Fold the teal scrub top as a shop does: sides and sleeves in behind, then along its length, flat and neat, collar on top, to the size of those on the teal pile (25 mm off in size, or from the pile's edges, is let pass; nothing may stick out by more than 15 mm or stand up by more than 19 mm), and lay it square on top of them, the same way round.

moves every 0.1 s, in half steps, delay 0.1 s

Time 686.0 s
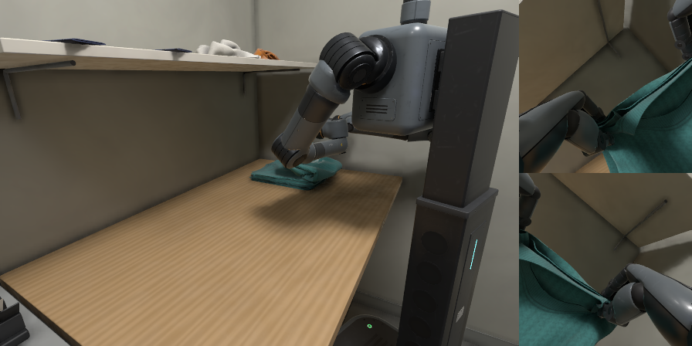C518 R556566598443574534436433538001t515536624i524553625m506554627r488544620e669553518 L529566554443574534564567462004t516466624i524446626m506446626r487452621e519552456

R507498471501498502500 L510500468501498502500e495504489 B515500495
R505500472500496500500 L509500471500496500500 B515500495
R502500475500496500500 L506500474500496500500 B514500496
R503500479 L504500476 B512500496
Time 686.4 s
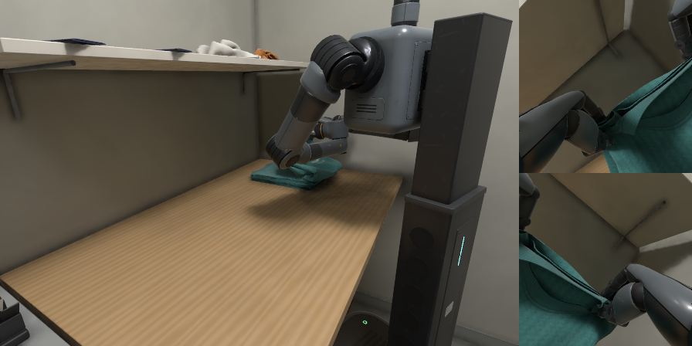C518 R556566598443574535436433538001t515536624i524553625m506554627r488544620e669553518 L530566554443574535564567462003t516466624i524446626m506446626r487452621e514553460

R501498481500498500500 L505498478500498500500 B510500496
R502498483500498500500 L505498480 B508500496
R501500487 L504500484 B506500496
R500500492 L502500491 B504500497
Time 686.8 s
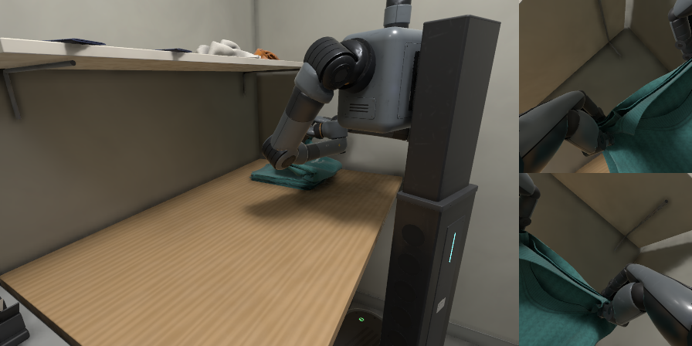C518 R555566598443574534436433538001t515536624i524553625m506554627r488544620e669553519 L529566554443574534564567462004t516466624i524446626m506446626r487452621e512554462

L499500496500498500500
R497500497500498500500 L498500499
hold
L499500498
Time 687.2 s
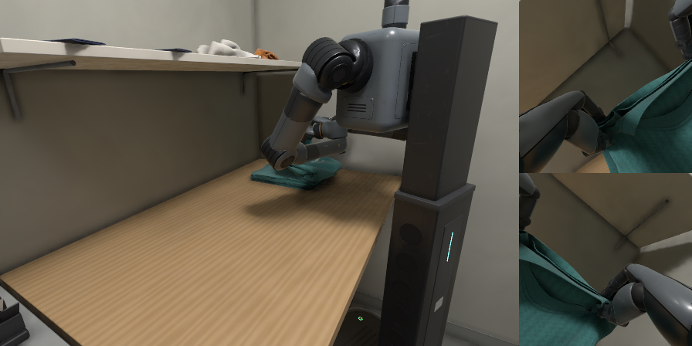C518 R554566598442574534436433538001t515536624i524553625m506554627r488544620e668553519 L529566554443574534564567463004t516466624i524446626m506446626r487452621e511555462

hold
R498498501
L498498499
hold
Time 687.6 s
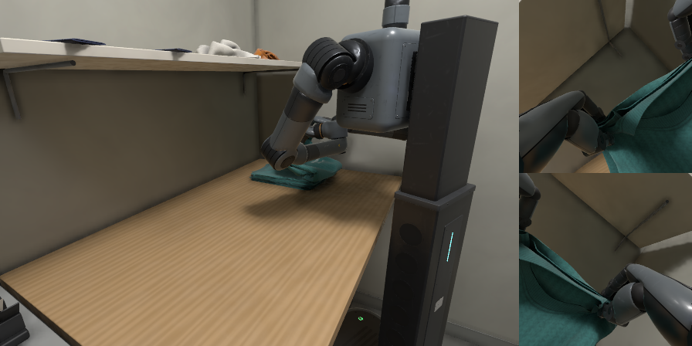C518 R554566598442574534436433537001t515536624i524553625m506554627r488544620e669553519 L529566554443574534564567463004t516466624i524446626m506446626r487452621e511555462

R498500499
hold
R500500500
hold
